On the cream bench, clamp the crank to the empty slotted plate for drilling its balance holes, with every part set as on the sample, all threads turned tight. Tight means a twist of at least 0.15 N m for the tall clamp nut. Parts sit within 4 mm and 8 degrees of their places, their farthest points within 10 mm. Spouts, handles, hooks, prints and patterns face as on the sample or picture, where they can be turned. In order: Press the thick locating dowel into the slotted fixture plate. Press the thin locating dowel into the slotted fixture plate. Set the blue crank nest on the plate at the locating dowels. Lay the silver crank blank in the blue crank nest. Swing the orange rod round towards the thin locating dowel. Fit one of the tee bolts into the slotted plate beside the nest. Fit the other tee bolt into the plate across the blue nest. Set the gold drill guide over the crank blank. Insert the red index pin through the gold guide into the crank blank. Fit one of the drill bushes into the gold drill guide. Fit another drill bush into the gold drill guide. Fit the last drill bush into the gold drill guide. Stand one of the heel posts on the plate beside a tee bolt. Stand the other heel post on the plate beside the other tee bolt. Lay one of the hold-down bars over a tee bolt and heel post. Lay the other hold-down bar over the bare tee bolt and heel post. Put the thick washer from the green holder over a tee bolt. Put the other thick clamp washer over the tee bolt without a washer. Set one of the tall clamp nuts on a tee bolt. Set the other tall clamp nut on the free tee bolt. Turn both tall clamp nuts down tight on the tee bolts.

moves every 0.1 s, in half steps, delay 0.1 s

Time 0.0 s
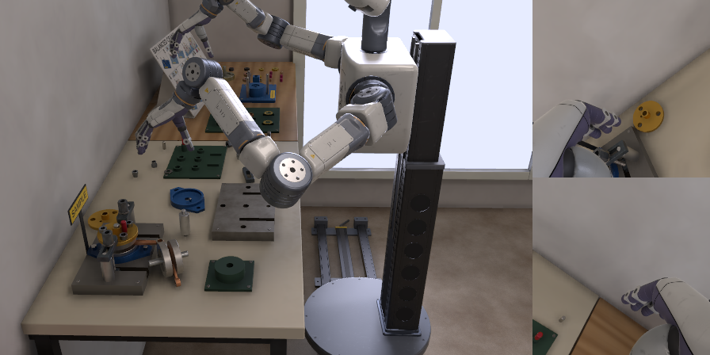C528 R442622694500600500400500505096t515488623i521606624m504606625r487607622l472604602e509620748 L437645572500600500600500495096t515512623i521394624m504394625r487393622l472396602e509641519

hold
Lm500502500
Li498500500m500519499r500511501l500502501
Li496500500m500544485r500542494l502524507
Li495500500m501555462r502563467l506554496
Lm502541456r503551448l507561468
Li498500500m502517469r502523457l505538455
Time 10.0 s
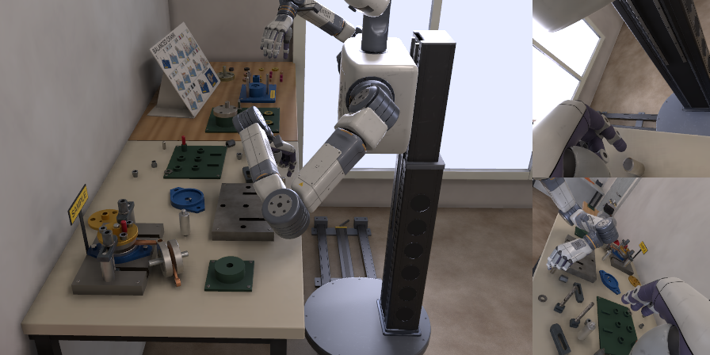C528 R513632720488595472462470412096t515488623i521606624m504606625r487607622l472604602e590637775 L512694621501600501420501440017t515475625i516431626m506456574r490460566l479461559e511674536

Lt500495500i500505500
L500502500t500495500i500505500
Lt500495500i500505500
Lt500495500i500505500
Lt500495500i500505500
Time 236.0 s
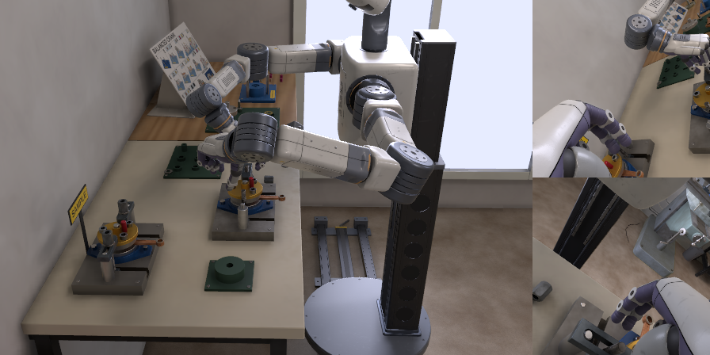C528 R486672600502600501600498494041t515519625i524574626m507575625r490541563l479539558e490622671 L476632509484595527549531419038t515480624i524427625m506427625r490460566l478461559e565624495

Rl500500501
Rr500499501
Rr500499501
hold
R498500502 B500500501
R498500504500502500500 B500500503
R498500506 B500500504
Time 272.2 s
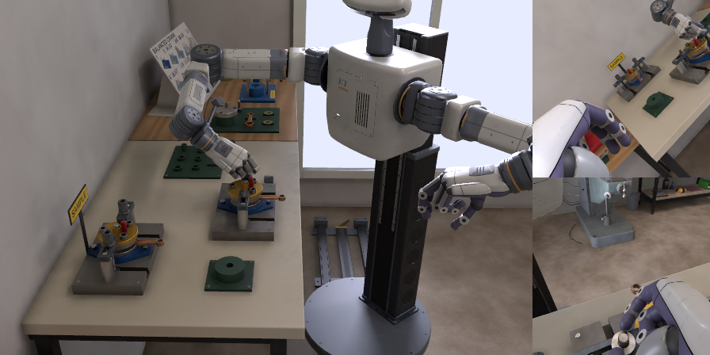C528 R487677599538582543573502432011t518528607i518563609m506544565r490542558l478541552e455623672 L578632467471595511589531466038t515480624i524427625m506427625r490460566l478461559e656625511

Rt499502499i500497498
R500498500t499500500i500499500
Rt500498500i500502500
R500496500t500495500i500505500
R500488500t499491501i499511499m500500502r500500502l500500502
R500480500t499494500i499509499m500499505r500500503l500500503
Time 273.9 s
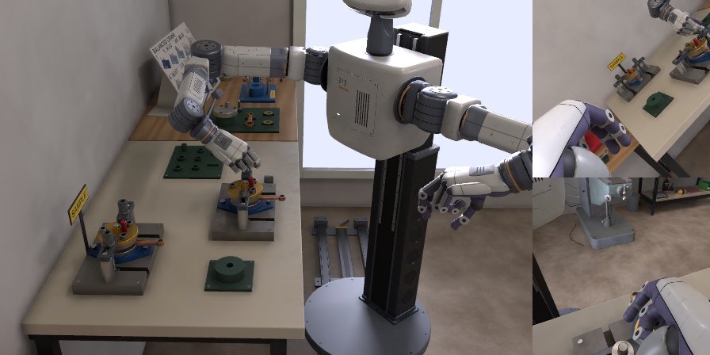C528 R487671599538582543573502432033t518515615i515583619m506543574r490540565l478540559e456620672 L578632467471595511589531466038t515480624i524427625m506427625r490460566l478461559e656625511

Rt499475508i501519506
Rt498484501i501511500
Rt498493499i500505499
Rt499496499
hold
Ri500501500
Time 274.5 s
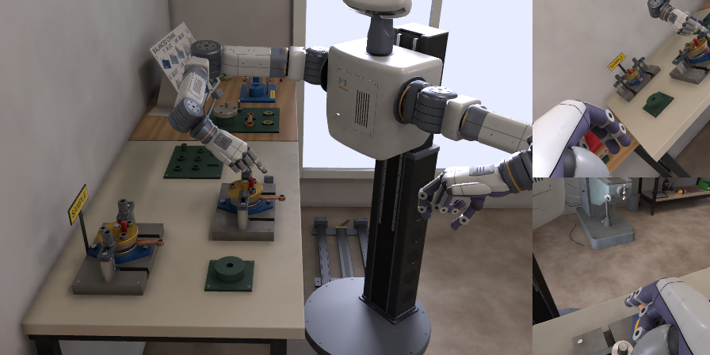C528 R487671599538582543573502432072t515488623i515605624m506543574r490540566l478539560e456620672 L578632467471595511589531466038t515480624i524427625m506427625r490460566l478461559e656625511

hold
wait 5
R499498516498500504500t499511502i500490502
R495494538493502510500t499518502i500483502
R489490567485502517500t500516501i500484501
R486488593480502525500t500511500i500489500e522480624
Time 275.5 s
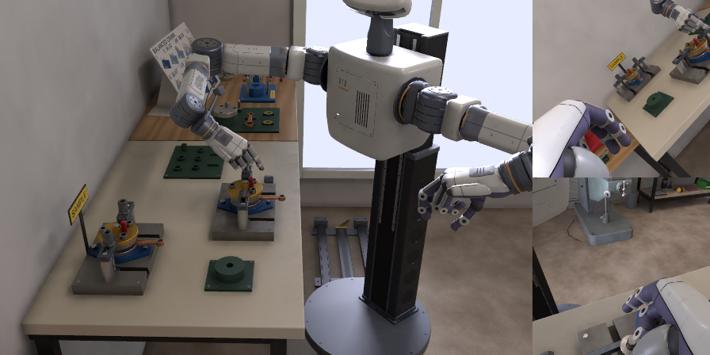C528 R485670608530588536573503431046t515505625i515589626m506543574r490540566l478539560e456619682 L578632467471595511589531466038t515480624i524427625m506427625r490460566l478461559e656625511

R484486613476502530500t500511500i500489500
R486486621476500532500t500503500i500499500
R486490621476500532500t500507500i500496500m500500498r500500498l501500499
R484494619476502532500t500503500i500496500m500501500r501500500l501500500
R484498621476502532500i500495500m500500501r500500501
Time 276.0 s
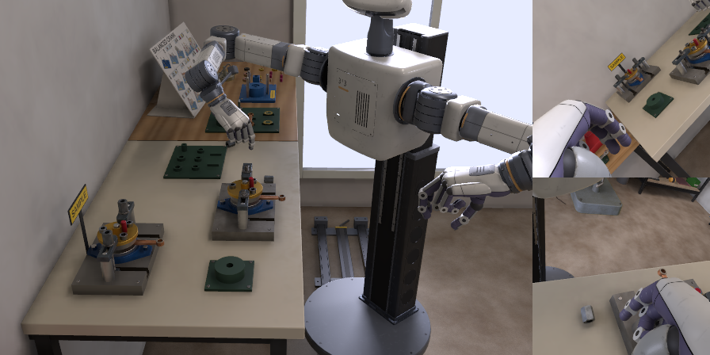C528 R481668635506598517570508429034t515513625i515581626m506544573r490540565l479539559e472620721 L578632467471595511589531466038t515480624i524427625m506427625r490460566l478461559e656625511

R484500623478502535500t500503500i500496500m500500501r500500501
R486504623478502535500t500502500i500497500
R486512621478502533500t501507499i501492499m500500497r500500497l500500498e660562601
R487528611480502531500t500501500i500497500m500500499r500500499l500499500e659564575
R485546605482502529500i500502500m500500501r500500501l500500501e659562553
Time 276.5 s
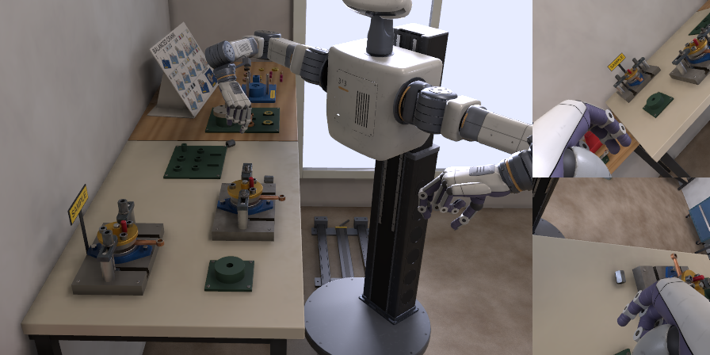C528 R476671665476597496565513426025t515518624i515573625m506544573r490540565l479539558e510634750 L578632468471595511589531466038t515480624i524427625m506427625r490460566l478461559e656625511

R485560603482502529500t500498500l500500501e660556533
R487566601482502529500r500500501e653552514
R490564590486500527500e628544501
R491558572489500521500e597536492
R493540542493500512500
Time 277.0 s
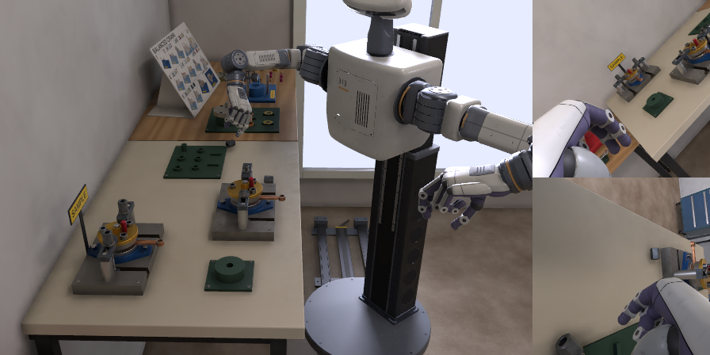C528 R472686688454587483561517423029t515516624i515577625m506544574r490540566l479539560e545647753 L578632468471595511589531466038t515480624i524427625m506427625r490460566l478461559e656625511

R497526520498500506500
R498512506500500502500
R500504502
hold
hold
R498510500t500505500i500495500
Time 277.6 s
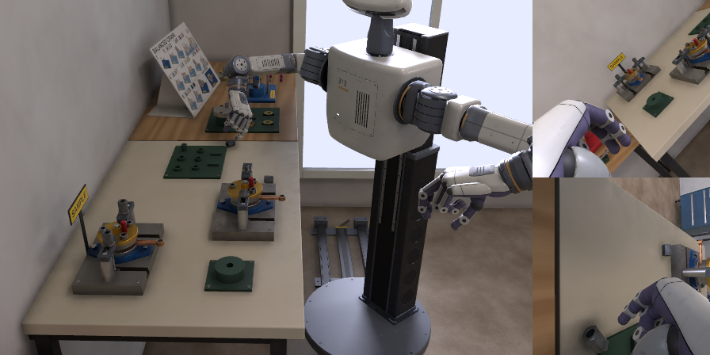C528 R472690691452586482560517422029t515516624i515577625m506544574r490540566l479539560e548648753 L578632467471595511589531466038t515480624i524427625m506427625r490460566l478461559e656625511

R498522502
R498532502t500505500i500495500
R498536502500500502500t500504500i500495500
R500528500t500504500i500495500
R500516500t500504500i500495500
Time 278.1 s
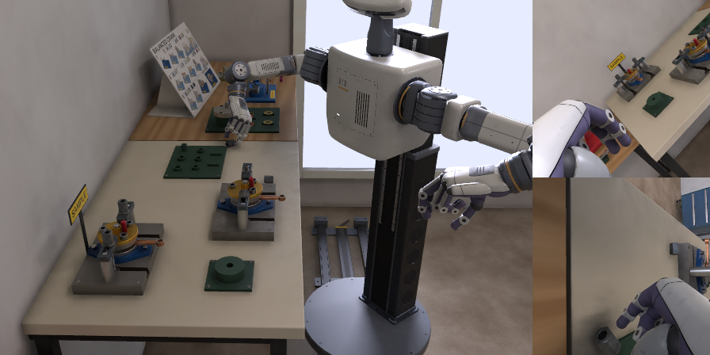C528 R471696691452586482560518422019t515522624i515570626m506544574r490540566l479539560e549649753 L578632467471595511589531466038t515480624i524427625m506427625r490460566l478461559e656625511

R500506500t500504500i500495500
Rt500504500i500495500
Rt500504500i500494500
Rt500504500i501494500
Rt500504500i501494500
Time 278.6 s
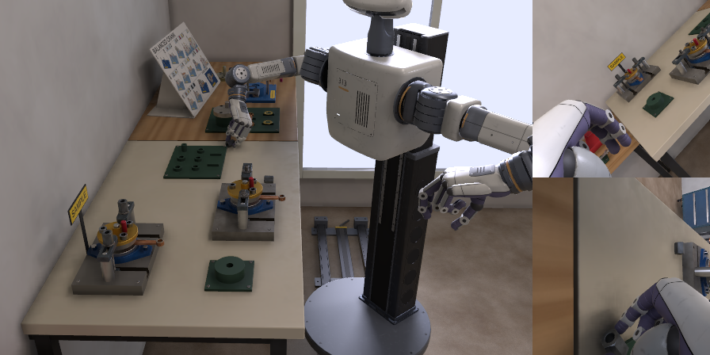C528 R471698691452586482560518422010t515528624i515564626m506544574r490540566l479539560e549649753 L578632467471595511589531466038t515480624i524427625m506427625r490460566l478461559e656625511

Rt500502499i501496499
Rt500508498i501491497m500500498r500500498l500500498
Rt501513496i502486495m500500497r500500497l501500497
Rt501510497i501491497m500500497r500500497
Rt501507499i501496499m500500497r500500497l501501497
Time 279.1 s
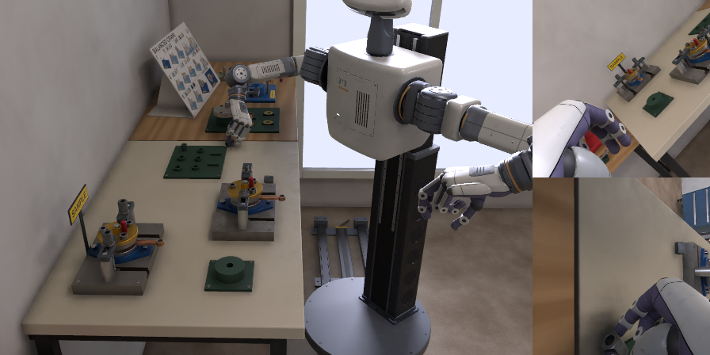C528 R471698691452586482560518422008t515529624i516560625m506544572r490540564l479539557e549649753 L578632467471595511589531466038t515480624i524427625m506427625r490460566l478461559e656625511

Rm500500497r500500497
Rt501506499m500500497r500500497l500500498
Rm500500497r500500497l500500498
hold
Rm500500497r500501498l500501499
hold
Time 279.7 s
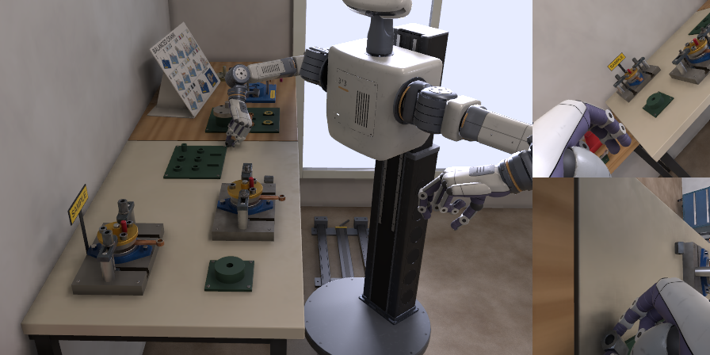C528 R471698691451586482560518422009t515529625i516561626m507544566r490541559l479540553e549649753 L578632467471595511589531466038t515480624i524427625m506427625r490460566l478461559e656625511

hold
Rt501506498r499501499
hold
hold
hold
R500496500e500506498
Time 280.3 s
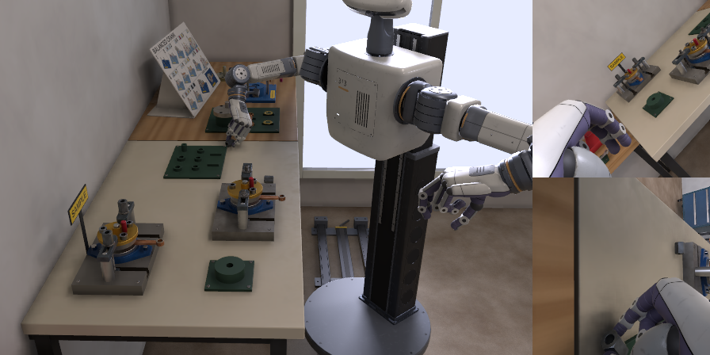C528 R471698691451586482560518422009t516529624i516561626m507544566r490541558l478541553e549649753 L578632467471595511589531466038t515480624i524427625m506427625r490460566l478461559e656625511

R500488498500500498500
R501474490502502496500
R502462474507504490500
R504456444513510479500
R506456412520516465500t501507499i501493498r500501500l500500499e375456508
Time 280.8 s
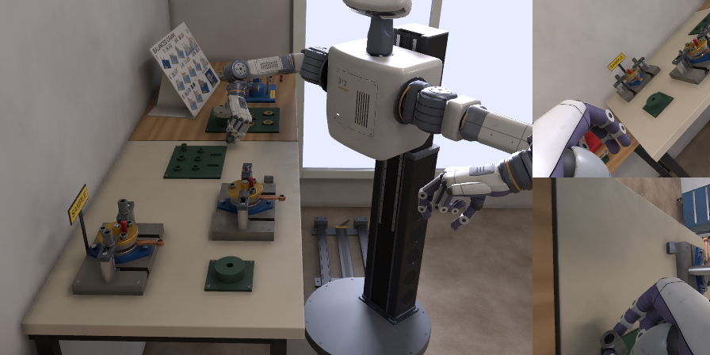C528 R472691686458590488559517421008t516529624i516561626m507544566r490541558l478541553e541645754 L578632468471595511589531466038t515480624i524427625m506427625r490460566l478461559e656625511

R507460392523522457500t501509498i501492497m500501498r500501499l500501499e338448491
R508462384523524453500t501510498i501490497e320442468
R510464380523526449500t500512497i501490497r500501498l500501499e317438446
R510464380523526449500t501513496i502488496m500500499
R510466380521524449500t501513496
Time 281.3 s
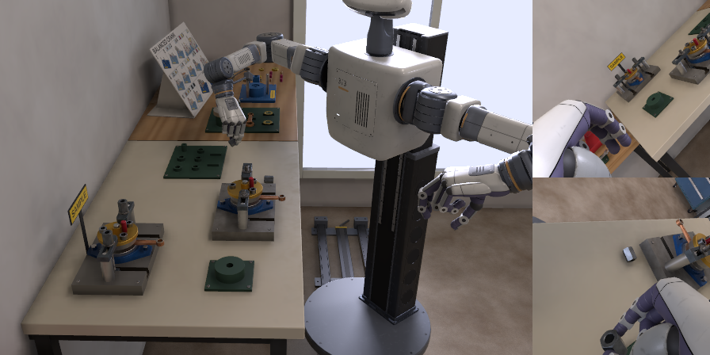C528 R475681658498599513548512413008t516530624i516561625m507545564r490543556l478542552e497630744 L578632467471595511589531466038t515480624i524427625m506427625r490460566l478461559e656625511

R510466378520524447500t501514496i502486496
R508468382516524447500
R508470384514526447500e411464394
R510470386512526447500e427472397
R509470388510524447500e439486398
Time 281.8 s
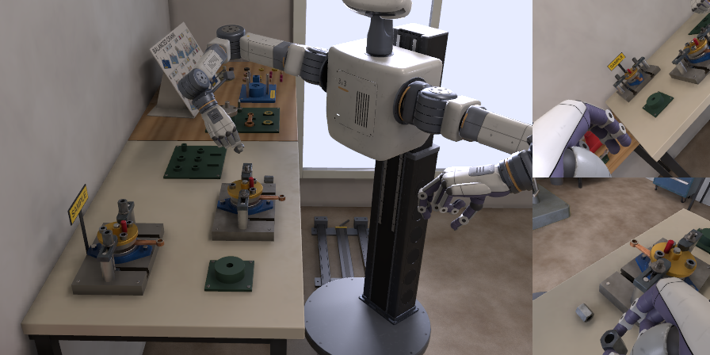C528 R480672625552583522531506405007t516530624i515561626m507545563r490543556l478542551e469619717 L578632467471595511589531466038t515480624i524427625m506427625r490460566l478461559e656625511

R509470388510524447500e449498400
R509474388508524446500e458518409
R509480398505524450500e469542426
R510488416503520458500e480556445 Le500500502
R505498448502514474500e490546467
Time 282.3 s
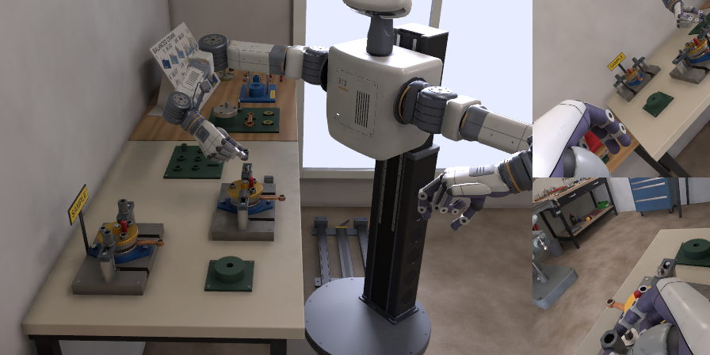C528 R483665601583554514515502401007t516530624i515561626m507545563r490543556l478542551e459626695 L578632467471595511589531466038t515480624i524427625m506427625r490460566l478461559e656625511

R504504474499508486500t500512497i502488496e497528488
R503506492t500510497i502489496e500514498
Rt499506499i501494498
R500500502m500500501r500500501
Rt500507498l501499501
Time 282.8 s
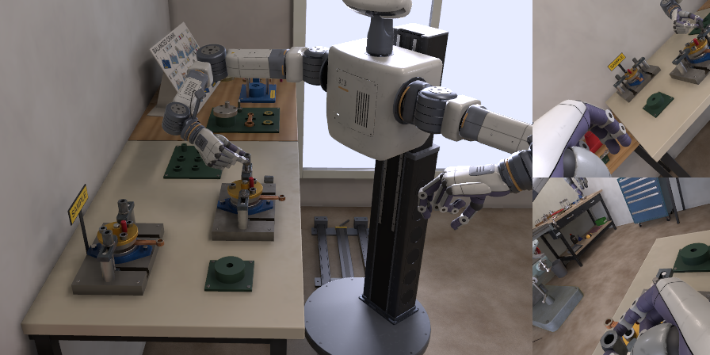C528 R484666597586549511512501401009t515529625i516561625m507545563r490543556l478542551e458629693 L578632467471595511589531466038t515480624i524427625m506427625r490460566l478461559e656625511

Rm500500502
R500502500502500500500
R500506500
R500508500502500500500e500514498
R498510500e502522502
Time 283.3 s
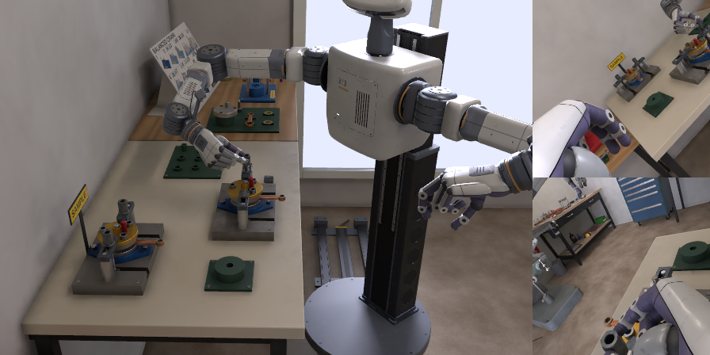C528 R484667597586549511512502401008t515530624i516561625m507545565r490543557l478541552e458630693 L578632467471595511589531466038t515480624i524427625m506427625r490460566l478461559e656625511

R498512500e502520502
R500512500e502516502
R500512500e502514502
R500510500e502518500
R500508500
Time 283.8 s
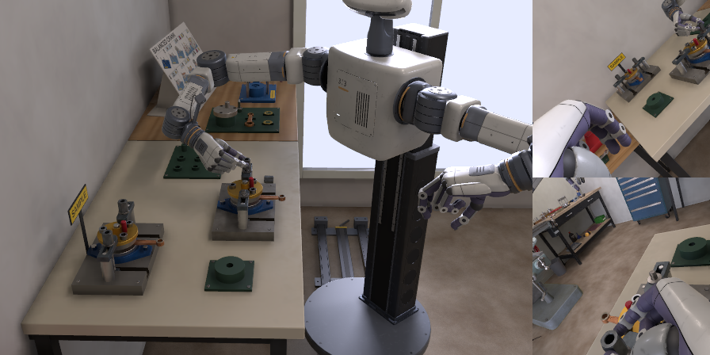C528 R484670597586549511512502401008t515530624i516561625m507545565r490543557l478541552e459635693 L578632467471595511589531466038t515480624i524427625m506427625r490460566l478461559e656625511

R500506500
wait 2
R500500500t501505499i501495499r500500501
Rt500502500i500498500r500499500
R498498500t500499500i500501500r500500499e502510502
Rt500497500i500503500r500500499e502510502
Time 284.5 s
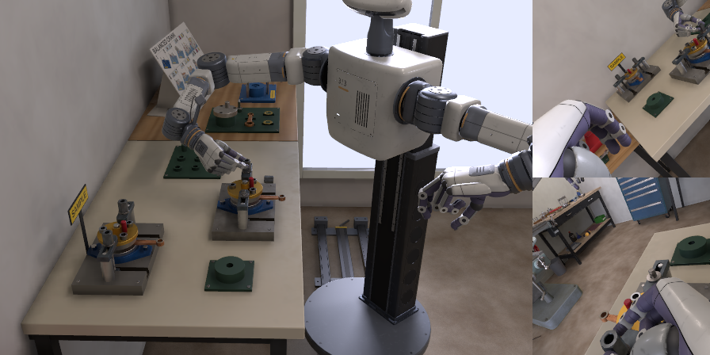C528 R484670597586549511512502401010t515528624i516562626m507545565r490542557l478541552e459636693 L578632467471595511589531466038t515480624i524427625m506427625r490460566l478461559e656625511

R498498500t500495500i500505500
R496494500t500490500i500511500m500499503r500498503l500498502
R492486497t500494500m500499504r500497504l501497503
R488478497m499500506r500499506l500499505
R488478499m499500506r500500504
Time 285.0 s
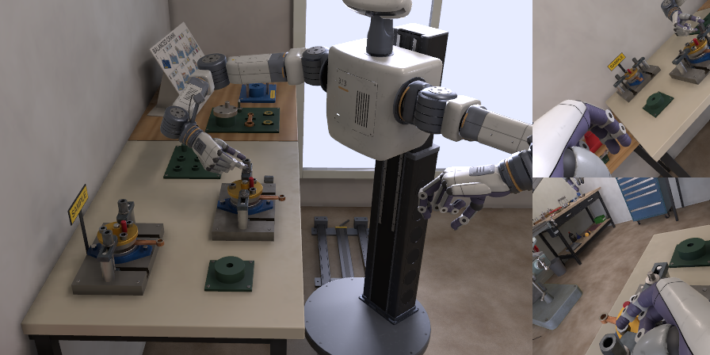C528 R482668597586549511512502401023t515520624i516573626m507544569r490540561l479539555e459636693 L578632467471595511589531466038t515480624i524427625m506427625r490460566l478461559e656625511

R492484499r500501503l500500503
R496492500m500500502r500500502l501500502
Rm500500501r500500502
Ri499499500l500500501
Rm500500501r500500501l500500501
hold
R500490500t500503500i500496499e500506498
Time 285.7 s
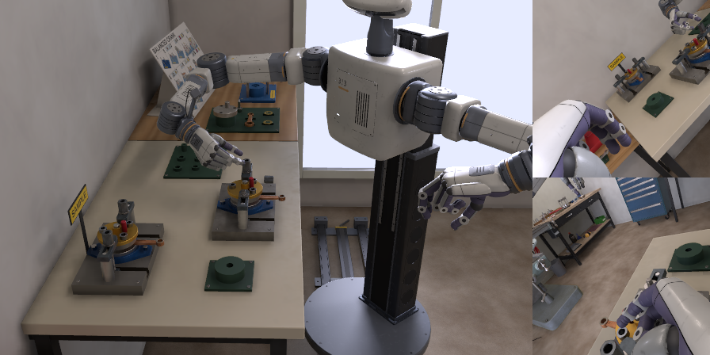C528 R481666597586549511512502401023t515520624i515574626m506544574r490541566l479539560e459636693 L578632467471595511589531466038t515480624i524427625m506427625r490460566l478461559e656625511

R500474502t500508499i501491498m500500499r500500499l500500499e502506504
R504448506502502500500t500502500i500496500m500500501r500500501l501500500e503498512
R507422511t500506499i500493499m500500499r500500499l500500499e503478518
R518418527504504504500t500498501i500503501m500500501r500500501l500500501
R533434552507510509500i500503500
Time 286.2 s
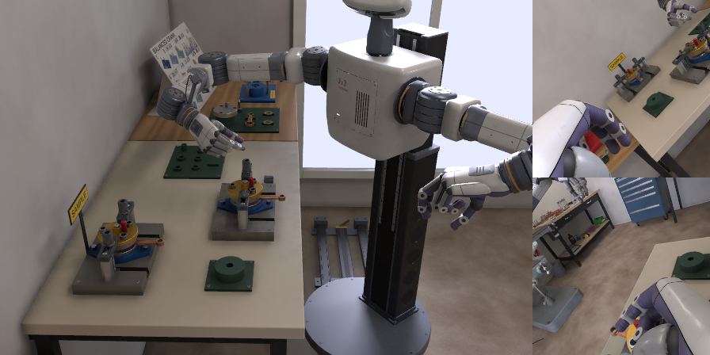C528 R483651599586550511510504401014t515526624i515566625m506543573r490540565l478539559e460632697 L578632467471595511589531466038t515480624i524427625m506427625r490460566l478461559e656625511

R547462577511516511500
R560482598513518513500t500499500
R560504598513518513500
R553526582513514511500
R536558557509510509500
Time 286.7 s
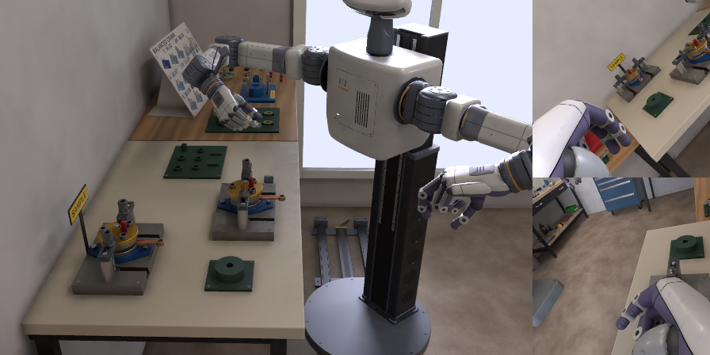C528 R496649621581558504494515401018t515523625i516570625m506543574r490540566l478539560e473627723 L578632468471595511589531466038t515480624i524427625m506427625r490460566l478461559e656625511

R518592529506506504500
R507616513
R502626506502500500500
R502620504e493516491
R502610504
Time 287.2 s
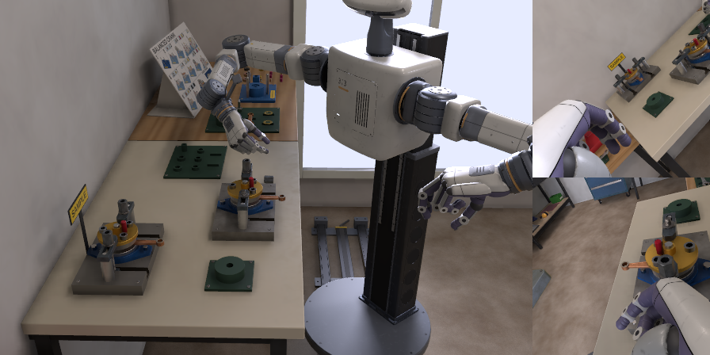C528 R499677626580559504491518402018t515523625i516570625m506543574r490541566l478539560e477632727 L578632467471595511589531466038t515480624i524427625m506427625r490460566l478461559e656625511

R502584502
R502556502
R500528500
R500512500
R500502500
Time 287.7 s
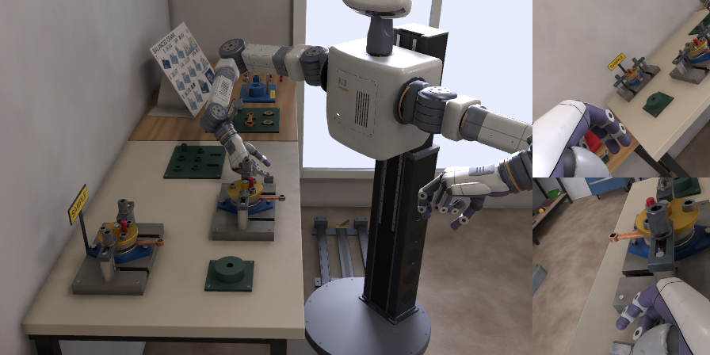C528 R499690626580560504491518402018t515523625i516570625m506543574r490541566l478539560e475634725 L578632467471595511589531466038t515480624i524427625m506427625r490460566l478461559e656625511

hold
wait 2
R500508500500502502500
R500518500
R500528500
R500532500
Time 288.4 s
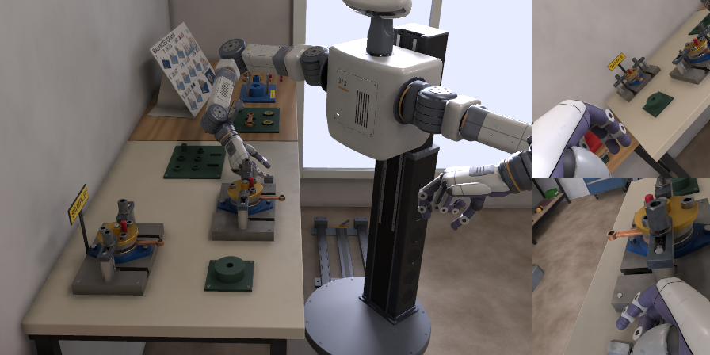C528 R499693626579561503490517402018t515523625i516570625m506543574r490541566l478539560e475635725 L578632467471595511589531466038t515480624i524427625m506427625r490460566l478461559e656625511

R500528502
R500518500
R500508500
R500504500
R500504500500500500500
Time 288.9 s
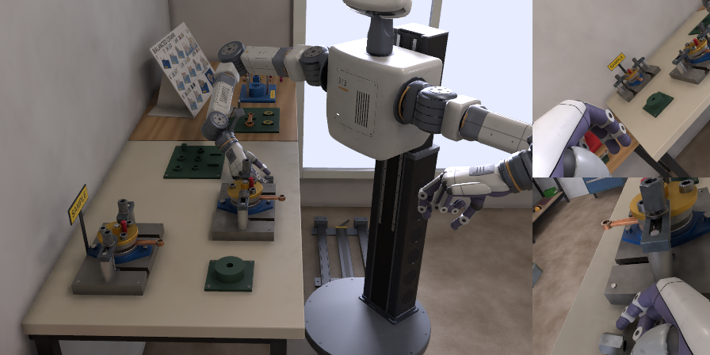C528 R499697626579561503490517402018t515523625i516570625m506543574r490540566l479539560e475636724 L578632467471595511589531466038t515480624i524427625m506427625r490460566l478461559e656624511

hold
Rl500501500
Rt500506500i500497501
R500506500
Rt500506500i500495500
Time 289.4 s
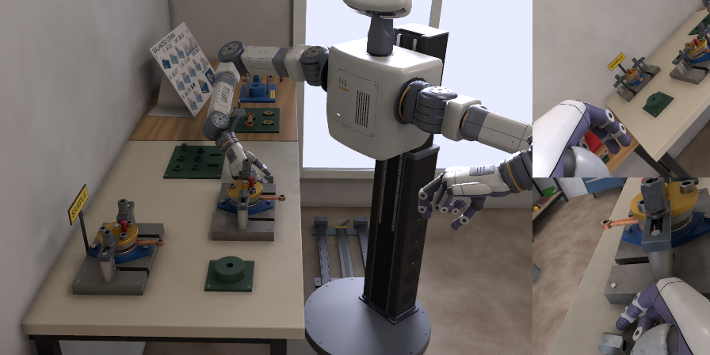C528 R499697626579562502490517402014t515527625i516569626m506543574r490540566l479539559e475636724 L578632467471595511589531466038t515480624i524427625m506427625r490460566l478461559e656625511

Rt500505500i500493500l500500501
Rt500504500i500493500
Rt500505500i500494500
Rt500505498i500495498m500500499r500500499l499500500
Rt500511496i501490496m500500497r500500497l499500498
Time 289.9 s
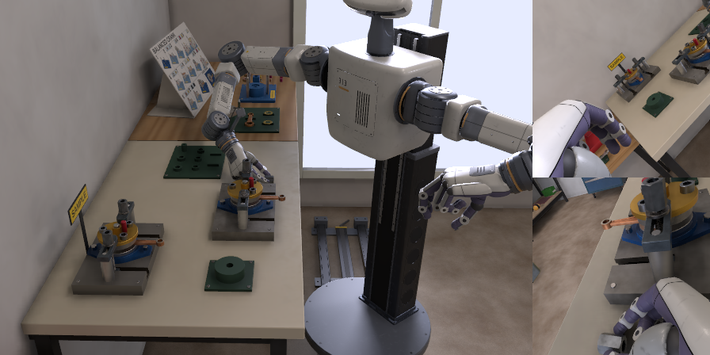C528 R499698626578562502490517402008t515530625i515563626m506543574r490540566l480539559e475636724 L578632467471595511589531466038t515480624i524427625m506427625r490460566l478461559e656625511

Rt501515495i502486495l500500497
Rm500500497r500500497
Rt501515496m500500497r500500497l500501498
Rm500500497l500500498
Rm500500497r499500497l500500498
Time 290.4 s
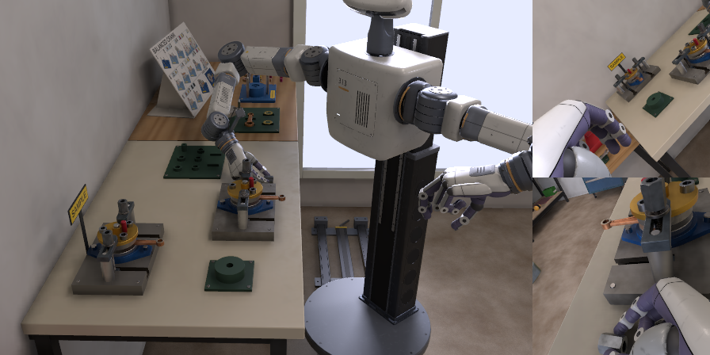C528 R499698626579562503490517402006t516531624i515562625m506544570r491540561l479540555e475637724 L578632467471595511589531466038t515480624i524427625m506427625r490460566l478461559e656625511

Rm500500497r499500497l500500498
R502496502
R502488502m500500497r500501497l500501498
R502482502
R500484502t500513496i502488496m500500497
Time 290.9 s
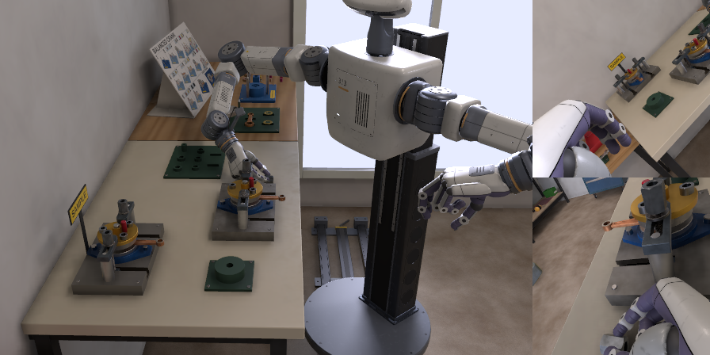C528 R499696626579561503490517402000t516536623i516558624m506544565r490541558l479540552e475636725 L578632467471595511589531466038t515480624i524427625m506427625r490460566l478461559e656625511

R500490500
R500496500m500501498r500501499l500501499
Rt500501500i500499500
Rt500498501i500501501m500501500r500502499l500501500
Rt499498502i499503502m500499512r500499510l501498509
Ri499501502r500498510
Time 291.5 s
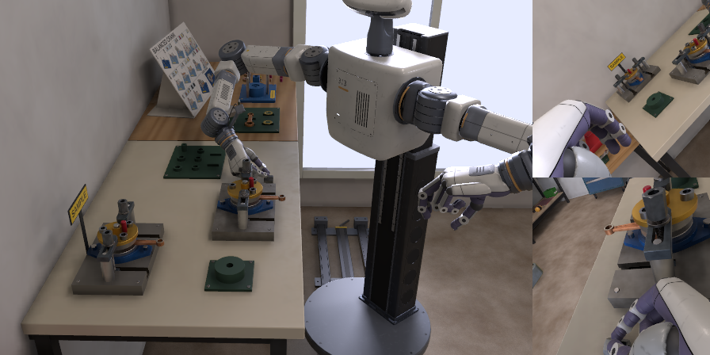C528 R499694626579561503490517402000t516540623i517554624m506545563r490542557l478541551e475636725 L578632467471595511589531466038t515480624i524427625m506427625r490460566l478461559e656625511

Rt499501501
Rt500503501i500497501l500500502
R500496500502500504500t500485500i499513500
R500488498505498508500t500483500i499515499
R502482498509496515500i499514499
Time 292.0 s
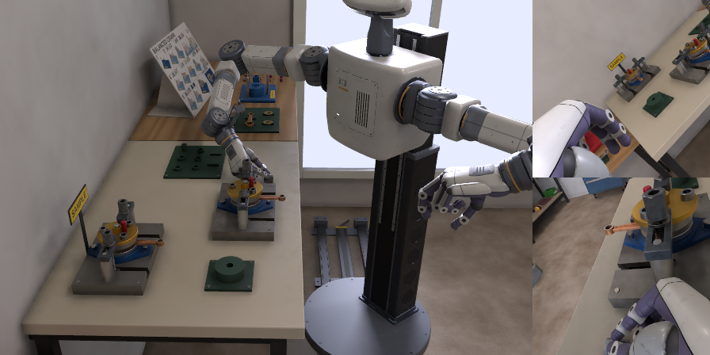C528 R499694626578562503490518402003t515534625i516560626m506544575r490540566l479539560e475635725 L578632467471595511589531466038t515480624i524427625m506427625r490460566l478461559e656625511

R502480496509496517500
R500484498507498513500i500502500
hold
hold
hold
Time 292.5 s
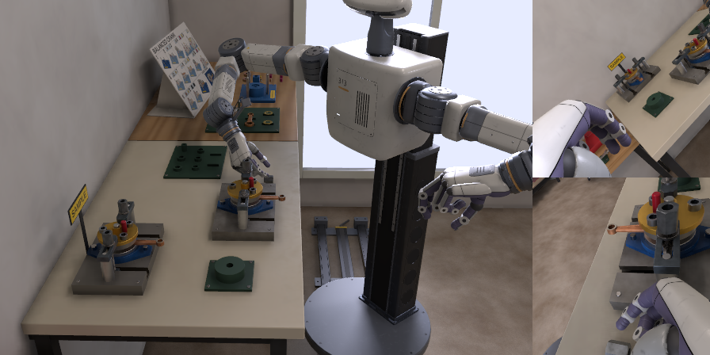C528 R499690626572569509490523403018t515523624i515570625m506544575r490540566l479539560e475633725 L578632467471595511589531466038t515480624i524427625m506427625r490460566l478461559e656625511

R500508500500498500500
R502516502500496500500
R500526502500494500500
R500532502
R500526500
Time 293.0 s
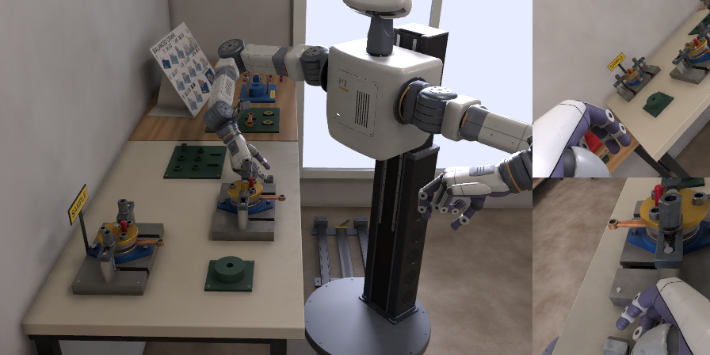C528 R499694626572569511493523403018t515523624i515570625m506544575r490540566l479539560e474635723 L578632467471595511589531466038t515480624i524427625m506427625r490460566l478461559e656625511

R500518500
R500508500
hold
hold
R500504500t500505500i499496500
R500506500
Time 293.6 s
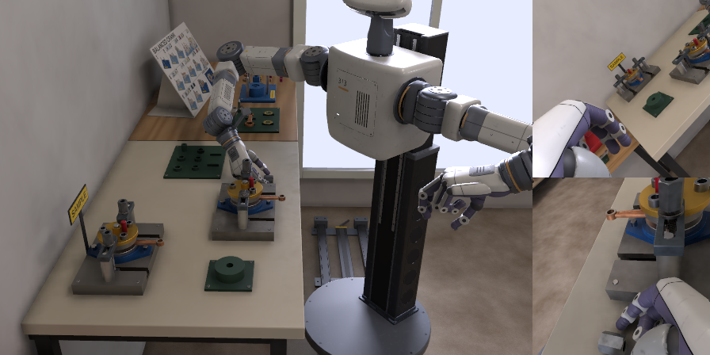C528 R499697626572569511493522403018t515523624i515570625m506544575r490540566l479539560e474636723 L578632467471595511589531466038t515480624i524427625m506427625r490460566l478461559e656625511

Rt500505500i499496500
Rt500504500i500496500
Rt500504500i500496500
Rt500504500i500496500
Rt500502499i500498499m500500499
